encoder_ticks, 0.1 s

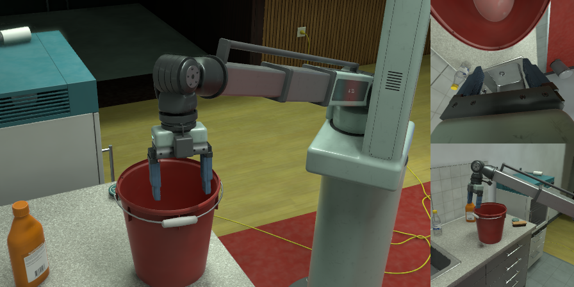R joints -78 109 217 237 8 -103 -50, 219 908 287, -10 13 -99, -77 -63 0, 85. Camera -193 1698 863, 35 -81 -47, -91 -41 2
1164,3293,217,237,2136,876,1484,85

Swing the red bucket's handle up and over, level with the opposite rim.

1164,3277,214,233,2135,893,1481,85
